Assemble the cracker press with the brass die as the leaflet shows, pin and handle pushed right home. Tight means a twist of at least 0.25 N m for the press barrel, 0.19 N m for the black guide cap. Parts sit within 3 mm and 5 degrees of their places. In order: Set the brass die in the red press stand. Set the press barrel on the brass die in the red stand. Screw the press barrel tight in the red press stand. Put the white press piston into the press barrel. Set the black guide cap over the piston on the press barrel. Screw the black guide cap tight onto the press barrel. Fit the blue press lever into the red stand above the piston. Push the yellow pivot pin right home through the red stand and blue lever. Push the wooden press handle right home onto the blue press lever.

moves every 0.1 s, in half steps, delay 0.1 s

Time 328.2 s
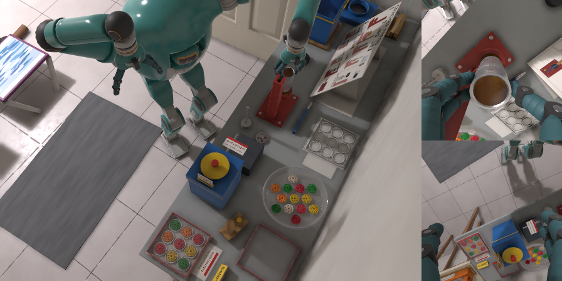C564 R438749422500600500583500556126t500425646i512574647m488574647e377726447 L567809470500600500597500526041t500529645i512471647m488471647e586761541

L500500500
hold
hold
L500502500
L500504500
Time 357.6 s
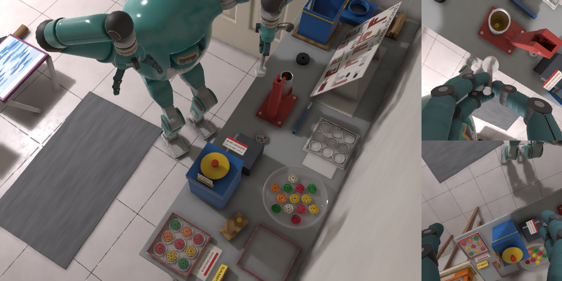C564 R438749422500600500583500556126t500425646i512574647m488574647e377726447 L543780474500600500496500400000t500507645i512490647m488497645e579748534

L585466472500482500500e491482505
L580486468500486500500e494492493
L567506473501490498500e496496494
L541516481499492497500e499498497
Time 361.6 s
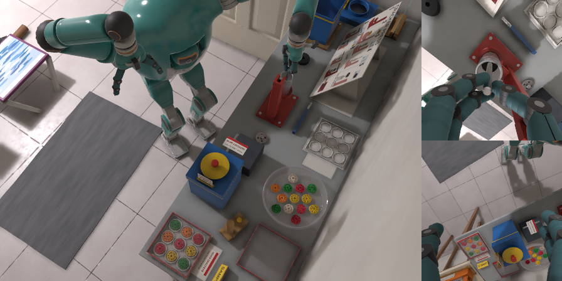C564 R438749422500600500583500556126t500425646i512574647m488574647e377726447 L567799468501600500515500401000t500507645i512490647m488497645e582752540

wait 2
L500498500
Li500507497
Lt500497498i500504498m500499500
Lt500506500i500497499m500491501
Lt500511501i500493500m500486502
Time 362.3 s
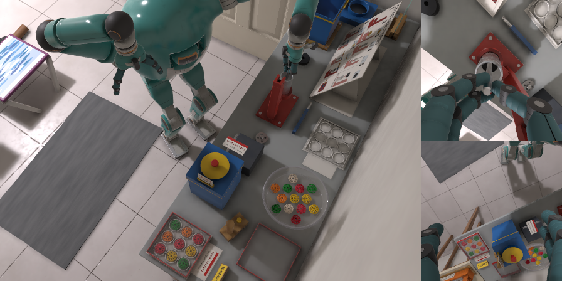C564 R438749422500600500583500556126t500425646i512574647m488574647e377726447 L567801468500600500515500401000t500507645i512490647m488497645e582753540

Lt500512501i500492500m500485501
L500500500t500508501i500494500m500486501
Lt500503500i500497499m500489501
Lm500491501
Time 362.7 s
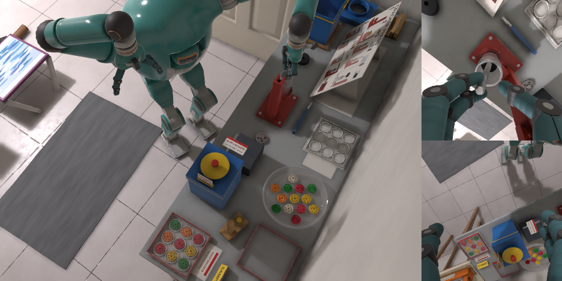C564 R438749422500600500583500556126t500425646i512574647m488574647e377726447 L567801468500600500515500401016t500518646i512482647m488487646e582753540

Li500501499m500492501
Li500503499
hold
Li500503500m500499501
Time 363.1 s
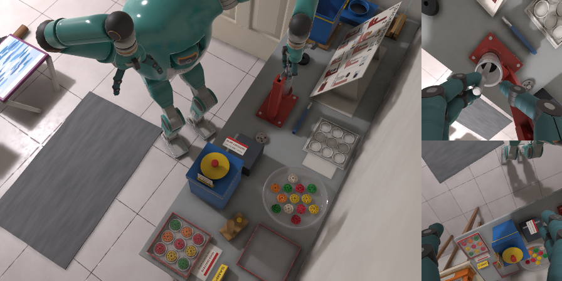C564 R438749422500600500583500556126t500425646i512574647m488574647e377726447 L567801468500600500515500401023t500519646i512479646m488478646e582753540

Lm500504500
Lm500506500
hold
hold
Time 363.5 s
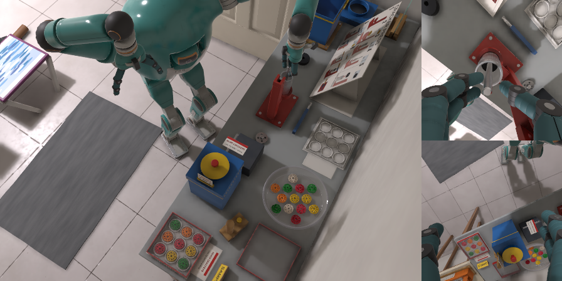C564 R438749422500600500583500556126t500425646i512574647m488574647e377726447 L567801468500600500515500401022t500519646i512482646m488479647e582753540

hold
L500488500
L500474500
L502458501500498500500
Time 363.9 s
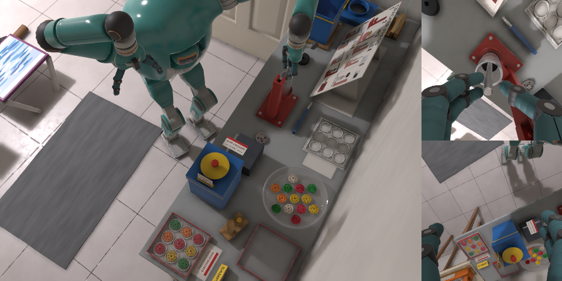C564 R438749422500600500583500556126t500425646i512574647m488574647e377726447 L567800468500600500515500401020t500519646i512482646m488481647e582752540

L507450503t500504500i500496500m500496500
L518466508500498500500t500513500i500488500m500488500
L534492513500496500500t500521500i500480500m500480500
L554516522500492500500t500525500i500474500m500475500
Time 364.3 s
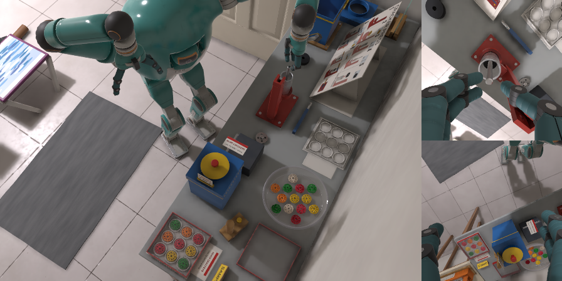C564 R437749422500600500583500556126t500425646i512574647m488574647e377726447 L569791469500600500516500401027t500523646i512479646m488478647e581750540

L567534530500488500500
L579550538500484500500i500488500e511522544
L588562544500482500500e508522550
L584568553500480500500
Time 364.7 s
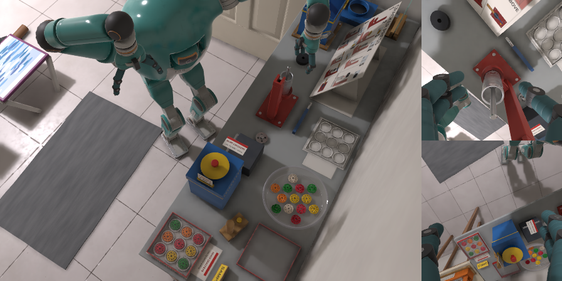C564 R438749422500600500583500556126t500425646i512574647m488574647e377726447 L583798475500600500525500403074t500546646i512454647m488455647e584754548

L570570564500478500500
L553572577500478500500
L533572587500478500500
L512570595500478500500
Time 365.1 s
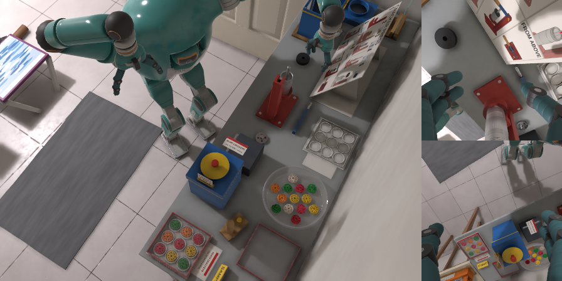C564 R438749422500600500583500556126t500425646i512574647m488574647e377727447 L598813489499600500540500408077t500547646i512453647m488454647e585760562

L497568599500478500500
L486568599500478500500
L482568595500482500500
L484568579500486500500
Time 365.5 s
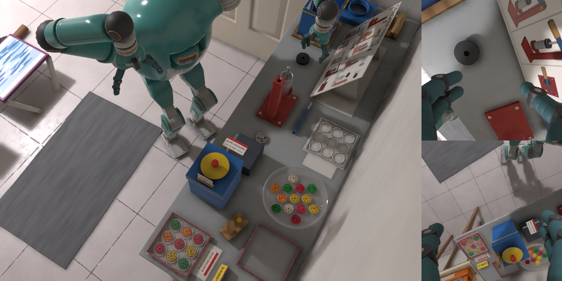C564 R438749422500600500583500556126t500425646i512574647m488574647e377727447 L599826508500600500553500415077t500547646i512453647m488454647e579765582

L489564559500488500500
L494550532502492501500
L497532512
L498518504
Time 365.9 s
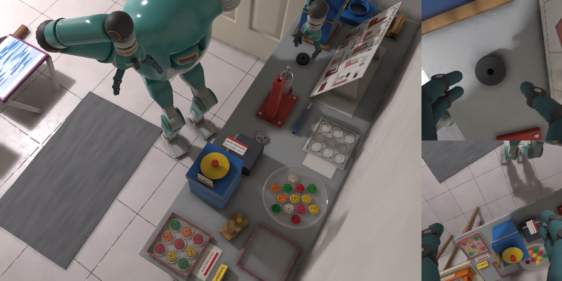C564 R438749422500600500583500556126t500425646i512574647m488574647e377727447 L596842523500600500562500422077t500548646i512453647m488454647e574766592

hold
hold
hold
L501512498
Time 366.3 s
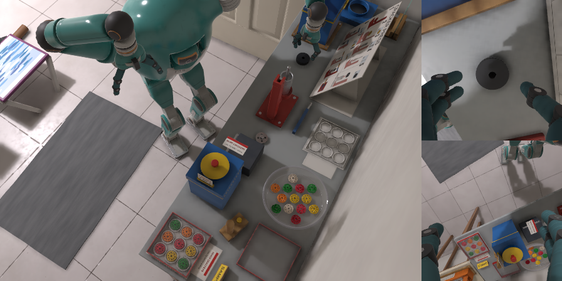C564 R438749422500600500583500556126t500425646i512574647m488574647e377727447 L596844524500600500562501422077t500548646i512453647m488454647e574766592

L501526498t500496500i500504500m500504500
L501540498498498499500t500495500i500505500
L500546500m500504500
L500540500500500500500t500496500i500505500m500505500
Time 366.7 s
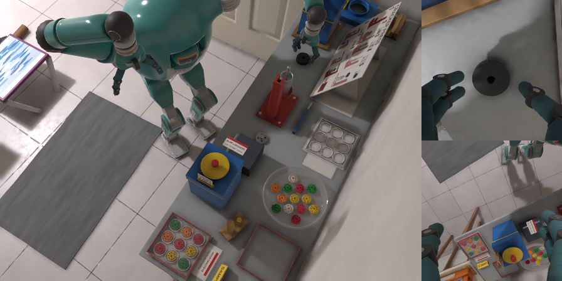C564 R438749422500600500583500556126t500425646i512574647m488574647e377727447 L596850524500600500563500422070t500544646i512456647m488456647e575766590

L500530500t500496500i500505500m500505500
L500516500t500496500i500505500m500505500
Lt500495500i500505500m500505500
Lt500495500i500505500m500505500
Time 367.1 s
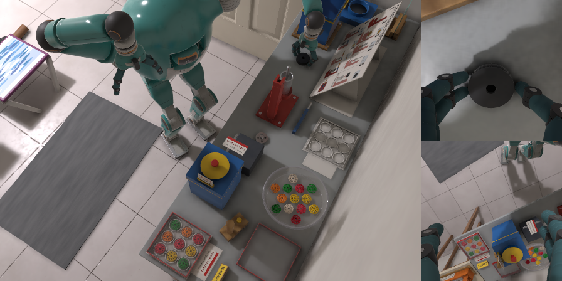C564 R438749422500600500583500556126t500425646i512574647m488574647e377727447 L596856523500600500562500422061t500540646i512462647m488461647e576766588

Lt500495500i500505500m500505500
Lt500495500i500505500m500505500
Lt500499500i500501500m500501500
Lt500493499i500505499m500505499
Lt500487497i500509498m500510498
Lt500482495i500513497m500513497
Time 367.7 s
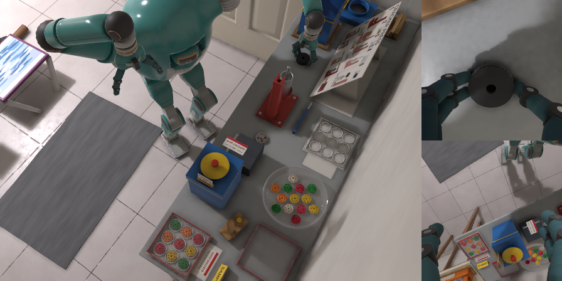C564 R438749422500600500583500556126t500425646i512574647m488574647e377727447 L596856523500600500562500422054t500536646i512465647m488465647e576766588

Lt500483496
L500498500t500483496i500514497m500514497
L500486500
L500470500
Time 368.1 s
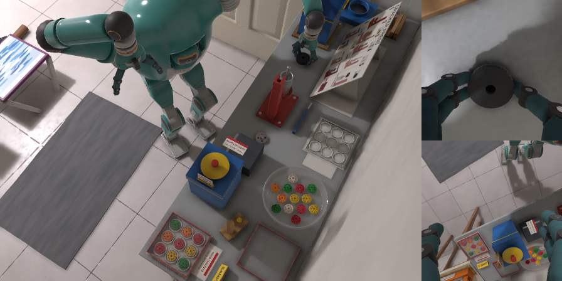C564 R438749422500600500583500556126t500425646i512574647m488574647e377727447 L596856523500600500562500422051t500534645i512466646m488466647e576766588

L500450500500498500500
L500430500500494500500e488504523
L501406498500486500500
L501388498500478500500
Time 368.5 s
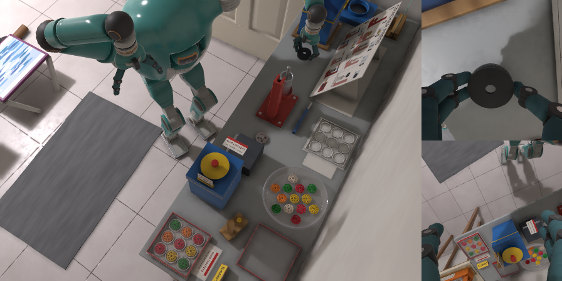C564 R438749422500600500583500556126t500425646i512574647m488574647e377726447 L596845524500600500564500423051t500534645i512466646m488466647e574766592

L498380499502470501500
L495376496502468501500
L488374492500466500500
L476378489500462500500
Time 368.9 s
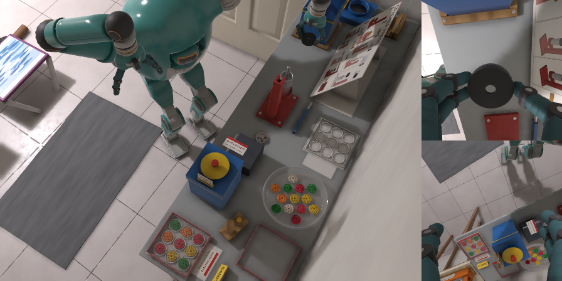C564 R438749422500600500583500556126t500425646i512574647m488574647e377726447 L595819523500600500578500438051t500534645i512466646m488466647e573765594

L460390482502462501500
L443408475502462501500
L427436467502464501500
L417460460499464502500
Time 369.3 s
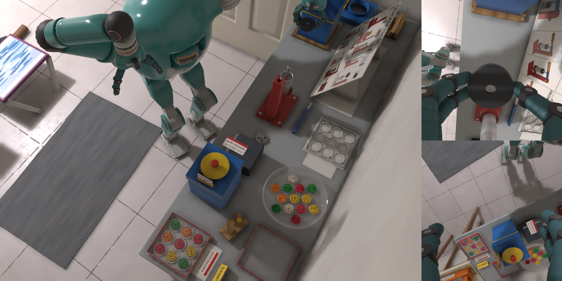C564 R438749422500600500583500556126t500425646i512574647m488574647e377726447 L587795520500600500593500462051t500534645i512466646m488466647e575763588

L415478444499464502500
L419484426502462501500
L439490407502464501500e525470400
L464492394499464502500e516468395
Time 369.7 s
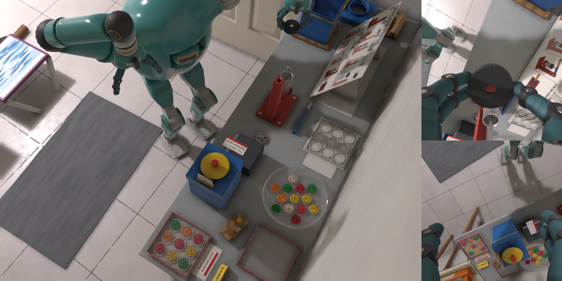C564 R438749422500600500583500556126t500425646i512574647m488574647e377726447 L571789510501600500599499485050t500534645i512466646m488466646e580758575

L487492382499464502500
L504498379500468500500
L512514391498474499500
L512526411498480499500
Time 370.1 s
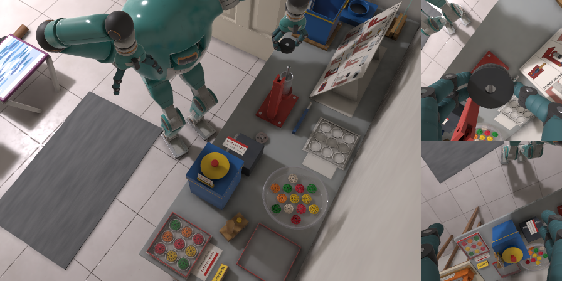C564 R438749422500600500583500556126t500425646i512574647m488574647e377727447 L565787483500600501599500514050t500534645i512466646m488466646e583752550

L509530445498486499500
L506528476498492499500
L502518495
L500506500
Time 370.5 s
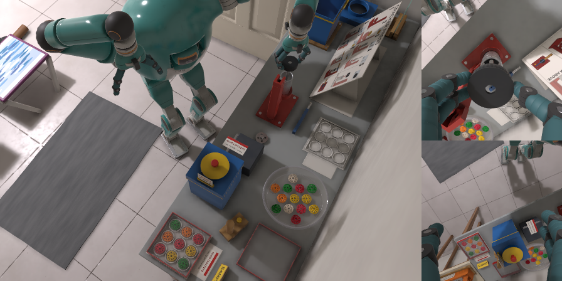C564 R438749422500600500583500556126t500425646i512574647m488574647e377727447 L567793470500600500597500526050t500534645i512466646m488466646e583753539

hold
hold
L502502501
L501506503498500504500
L501508503
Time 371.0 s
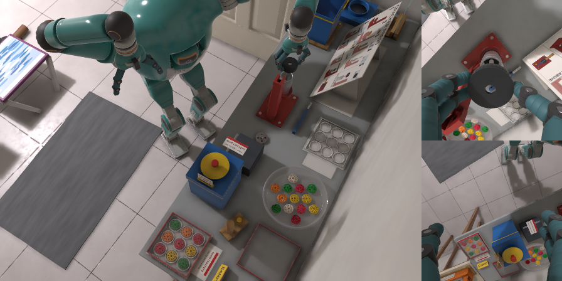C564 R438749422500600500583500556126t500425646i512574647m488574647e377727447 L567794469500600500597500526050t500534645i512466646m488466646e583754539

L501510503497500503500
L500512500
L500512500499500502500
L500510500
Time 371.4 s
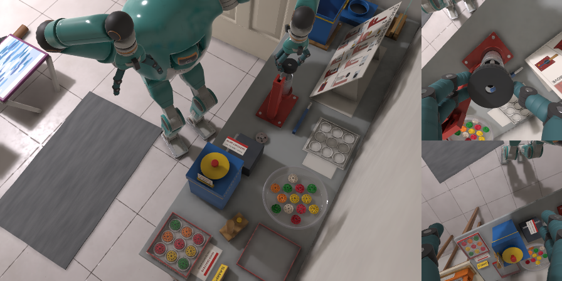C564 R438749422500600500583500556126t500425646i512574647m488574647e377727447 L567796470498600498597502526050t500534645i512466646m488466646e584755541

L500510500
L500512500
L500512500
L500510500
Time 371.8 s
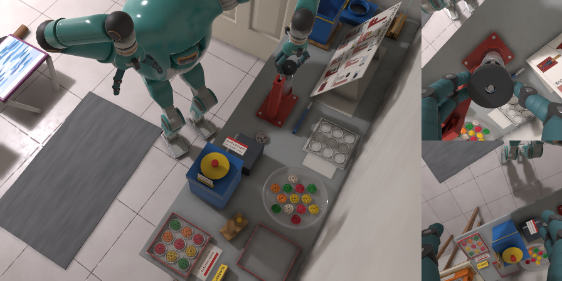C564 R438749422500600500583500556126t500425646i512574647m488574647e377727447 L567798470497600498597503525050t500534645i512466646m488466646e584756542

L500510500
L500510500
L502512501
L500512500e498494504
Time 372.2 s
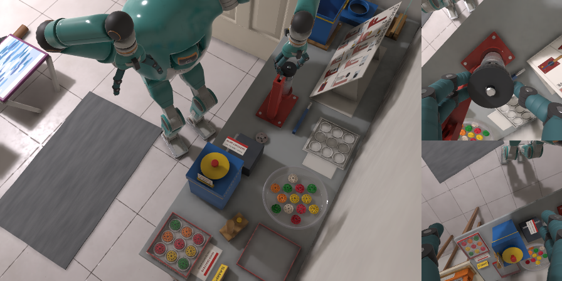C564 R438749422500600500583500556126t500425646i512574647m488574647e377727447 L567801470497600498597503526050t500534645i512466646m488466646e584757542

L499510502e499496502
L499510502
L500512500
L501512498
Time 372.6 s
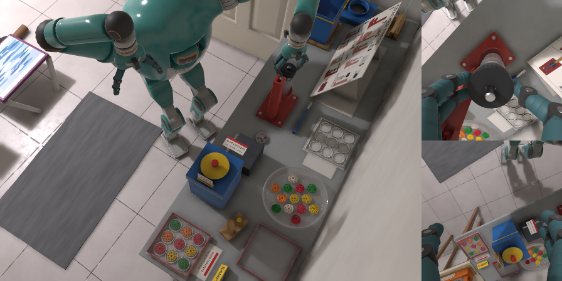C564 R438749422500600500583500556126t500425646i512574647m488574647e377726447 L567803470497600498597503526050t500534645i512466646m488466646e584757543

L500510500
L500510500
L500510500
L500512500
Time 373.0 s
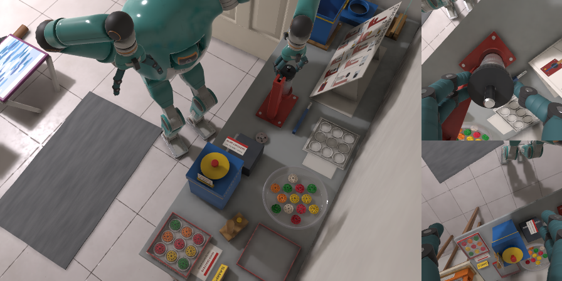C564 R438749422500600500583500556126t500425646i512574647m488574647e377726447 L567806470497600498597503526050t500534645i512466646m488466646e585757543

L500512500
L500512500
L500510500
L500510500
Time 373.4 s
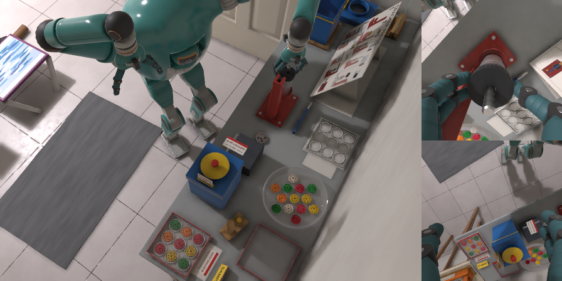C564 R438749422500600500583500556126t500425646i512574647m488574647e377726447 L567808470498600498597503526050t500534645i512466646m488466646e585758543

L500510500
L500508500
L500506500
hold
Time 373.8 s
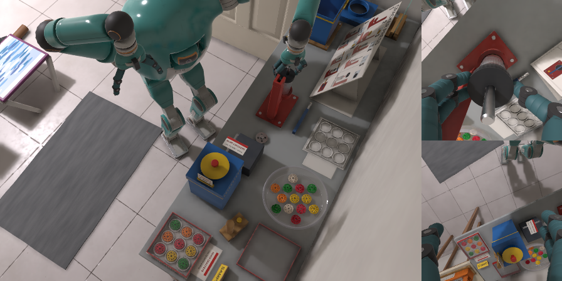C564 R438749422500600500583500556126t500425646i512574647m488574647e377726447 L567810470497600498597503526050t500534645i512466646m488466646e585759543

hold
L500504500500518500500
L500504500500540500500t500486497i500512498m500512498
L502504501501564498500i500511498
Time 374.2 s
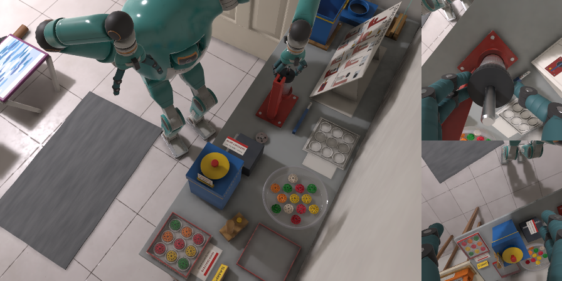C564 R438749422500600500583500556126t500425646i512574647m488574647e377726447 L567810470497600498599503516050t500534645i512467646m488466646e585759543

L502504501503586499500t500487498m500511498
L501504498502598501500t500488498e500502491
L501506498500602500500i500510498m500510498
L501504498501604498500
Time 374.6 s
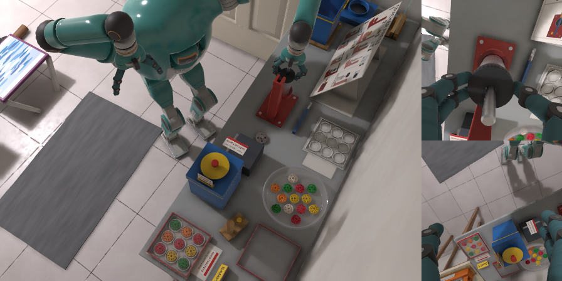C564 R437749422500600500583500556126t500425646i512574647m488574647e377726447 L567811469497600500589503455051t500534645i512466646m488466646e585760541

L501504498501606498500t500488498
L501506498500602500500
L500504500500596500500t500489498i500510499e501504494
L501504498501590498500
